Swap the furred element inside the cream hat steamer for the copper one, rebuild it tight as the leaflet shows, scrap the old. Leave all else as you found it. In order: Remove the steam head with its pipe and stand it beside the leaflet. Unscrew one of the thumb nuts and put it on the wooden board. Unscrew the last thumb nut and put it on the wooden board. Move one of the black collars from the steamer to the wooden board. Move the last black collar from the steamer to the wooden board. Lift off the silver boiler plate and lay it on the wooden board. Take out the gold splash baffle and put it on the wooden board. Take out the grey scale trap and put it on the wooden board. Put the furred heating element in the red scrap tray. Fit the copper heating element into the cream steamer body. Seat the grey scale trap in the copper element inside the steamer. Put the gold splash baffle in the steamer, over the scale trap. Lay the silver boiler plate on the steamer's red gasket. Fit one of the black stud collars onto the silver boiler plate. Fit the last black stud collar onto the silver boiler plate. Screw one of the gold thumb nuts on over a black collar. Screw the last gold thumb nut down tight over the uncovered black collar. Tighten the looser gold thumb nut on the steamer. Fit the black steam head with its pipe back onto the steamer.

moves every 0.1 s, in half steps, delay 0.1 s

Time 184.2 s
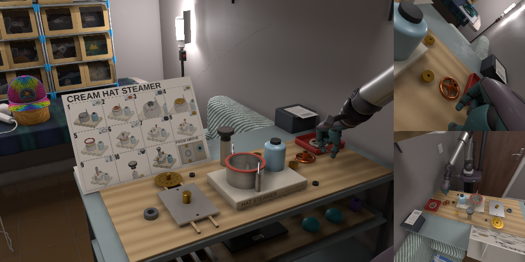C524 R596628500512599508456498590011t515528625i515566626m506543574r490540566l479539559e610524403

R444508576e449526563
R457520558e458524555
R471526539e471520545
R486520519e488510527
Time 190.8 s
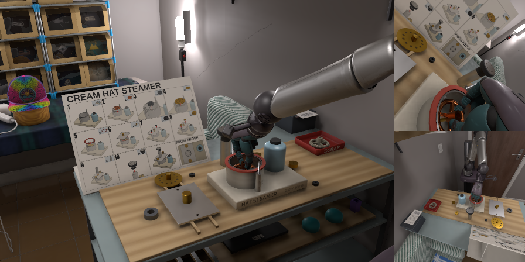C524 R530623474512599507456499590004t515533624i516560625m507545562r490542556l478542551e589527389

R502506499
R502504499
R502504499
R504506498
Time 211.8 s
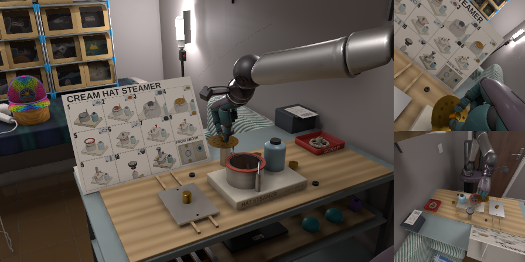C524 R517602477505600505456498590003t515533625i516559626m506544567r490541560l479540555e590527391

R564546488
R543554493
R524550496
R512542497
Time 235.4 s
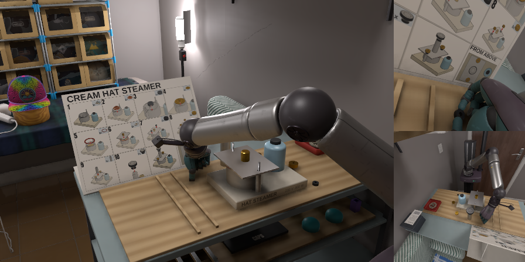C524 R492645493500600503503497600005t518532606i518559608m506543571r490540563l479539557e548559402

R504460498501496502500m500500497r500500497l500500498
R506442499501492502500
R514416498500488500500m500500497r500501497l500500498
R527396497500484500500
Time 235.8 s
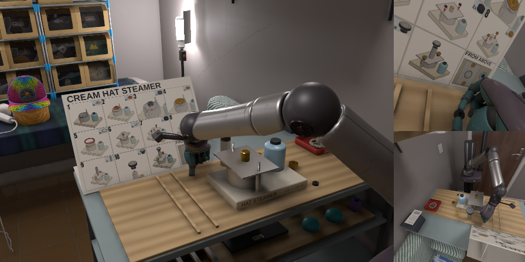C524 R493638493500600503500497600005t518532607i518560608m506543567r490540559l479540554e552554401

R546384496500478500500t499503498i501494497m500500497r500501498l500501498
R566384491500474500500
R587394489500470500500
R599410488500468500500m500501499r500501499l500501499
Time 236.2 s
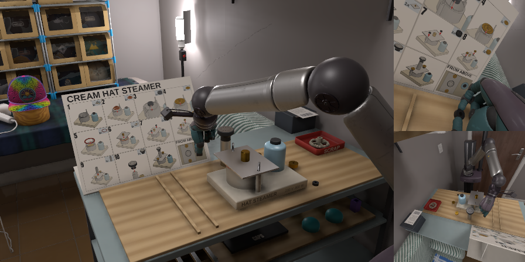C524 R499621493500600504489496599005t518532607i518560608m506543564r490541557l478541552e562544400

R606436487500466500500
R603460486500466500500
R584486488500466500500r499501499
R560504492500468500500
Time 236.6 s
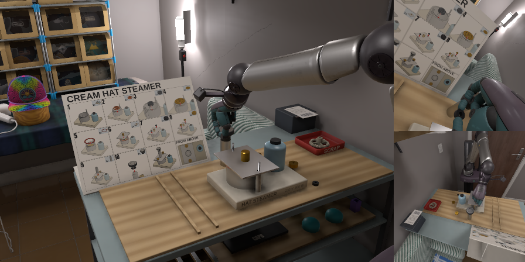C524 R518608490499600504468496595005t518532607i518560608m506544563r490542556l478541551e585529398

R533510495
R516506497
hold
hold
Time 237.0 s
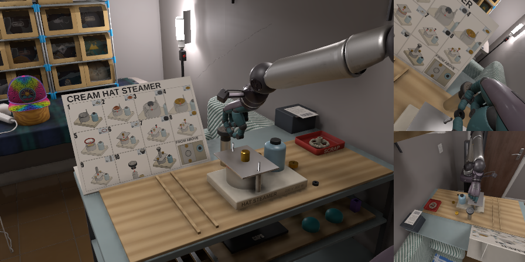C524 R523609489499600504457496590005t518532607i518560608m506544563r490543556l478542551e590527399

hold
R503500501
R503504501
R503508501498498501500
R502512499
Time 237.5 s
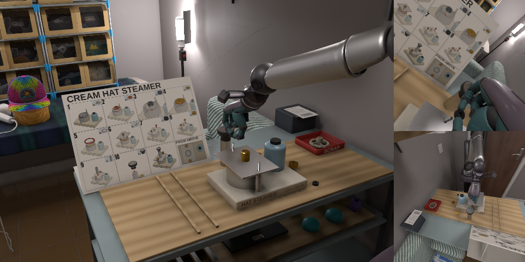C524 R523610489499600503457496590005t518532607i518560608m506544563r490543556l478542551e590527399

R502514499
R502514499500500500500
R502514499
R502512499
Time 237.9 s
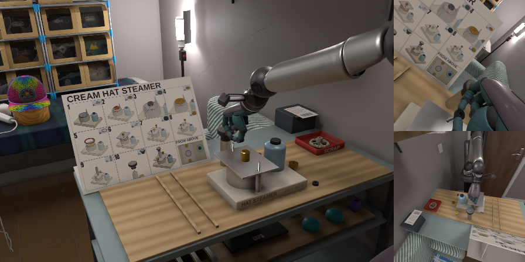C524 R523612489498600503457497590005t518532607i518560608m506544563r490543556l478542551e589528400

R502512499
R504510498
R504508498
R504506498
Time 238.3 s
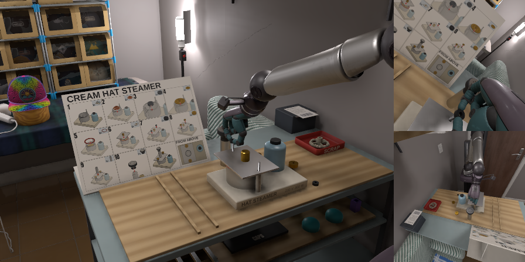C524 R523615489499600503457497590005t518532607i518560608m506544563r490543556l478542551e588528400

R502506499
R502506499
R502508499
R503510501
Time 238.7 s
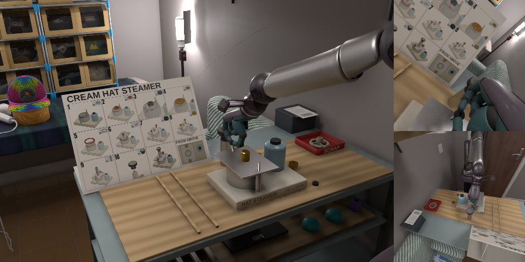C524 R523616489499600503457497590005t518532607i518560608m506544563r490543556l478542551e588528400

R503512501
R504512500
R504512498
R504512498
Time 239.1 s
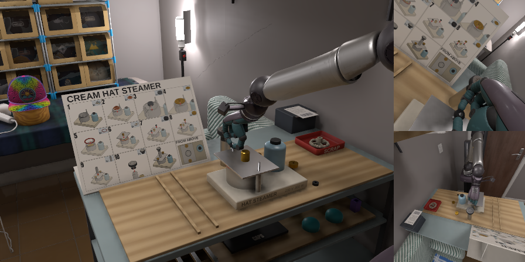C524 R523618489499600503457497590005t518532607i518560608m506544563r490543556l478542551e587529401

R502514499
R502514499
R502512499
hold
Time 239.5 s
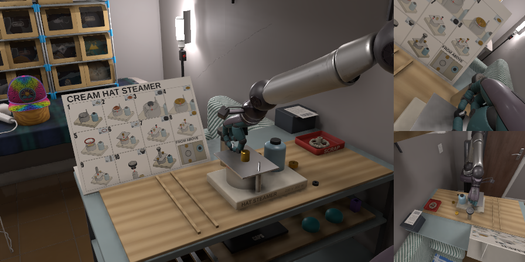C524 R523621489499600503457497590005t518532607i518560608m506544563r490543556l478542551e586529401

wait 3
Rt500502499i501495498
Rt500501499i500498499
Rt500499500i500501500
Rt500496500i500503500
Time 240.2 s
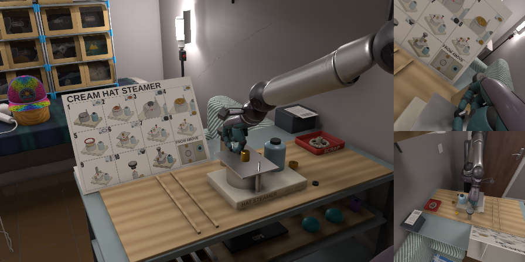C524 R523621489498600503457497590005t518532606i518560608m506544563r490543556l478542551e586529402

Rt500494502i500505500
Rt500491501i499510499m500499505r500500503l500499504
Rt499491501m500500506r500499504l500499503
R504502498t499492500i499504500m500501507r500498507l501498506
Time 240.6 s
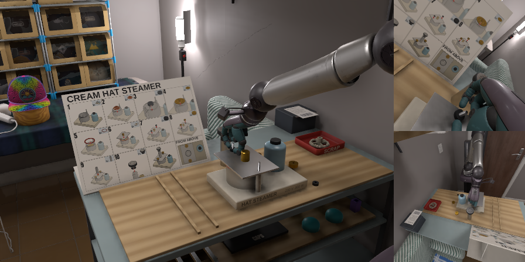C524 R523621489498600503457497590015t518526607i518567608m506544565r490542557l478541553e586529402

R504498498m500500506r500499504l501499503
R506476498500502500500m500499505r500500504l500500503
R512448497500506500500i500499500r500500502l500500502
R534418492500514500500t500499500m500500502r500500502
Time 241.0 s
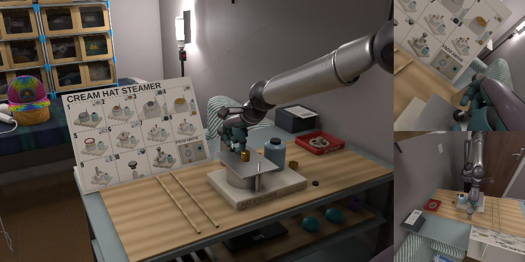C524 R523620489499600503457497590020t517522606i517569608m506543573r490541563l478540557e586529401

R562408487500522500500t500499500r500500502
R594420481500526500500t500503500r500500502l501500501
R619444479500526500500t501504500
R633472476500524500500r500499501l501500501
